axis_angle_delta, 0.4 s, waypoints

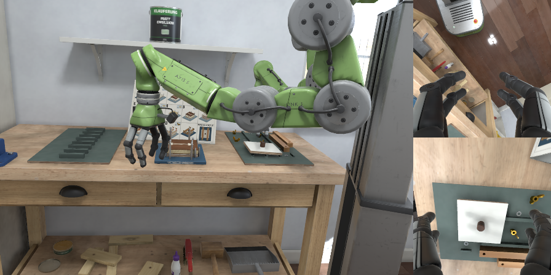R 271 -483 986, 5 3 -100, 47 -88 -1, 126, tips 18 -88 138, 18 88 138, -18 88 138, -18 -88 137. L 482 127 1024, 0 -1 -100, 25 97 -1, 60, tips 18 38 147, 18 -38 147, -18 -38 146, -18 38 146. Base. Camera 107 893 1323, 26 -93 -27, -96 -28 6

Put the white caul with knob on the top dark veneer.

right position: -3.3 -1.8 -1.8; rotation: -0.05 0.06 -1.00 5.9; index: 0.0 0.0 0.0; middle: 0.0 0.0 0.0
left position: 0.0 0.0 0.0; gripper: 6.0; thumb: 0.0 0.0 0.0; index: 0.0 0.0 0.0; middle: 0.0 0.0 0.0; ring: 0.0 0.0 0.0
base: 0.0 0.0 0.0
